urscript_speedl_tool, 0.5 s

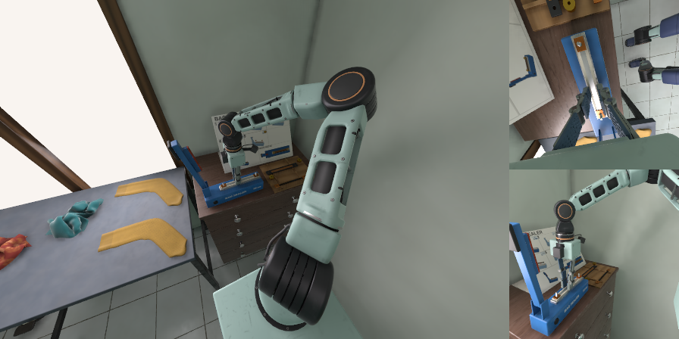R -81 586 505, 0 100 1, 40 1 -92, 18. Base. Camera 686, 0 72 69, 100 0 0

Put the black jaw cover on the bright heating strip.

speedl(in_tool([0.123, -0.018, -0.076, 0.00, 0.00, 0.01]), a=5)
rq_move(182)
set_base([0.000, 0.000, 0.000])
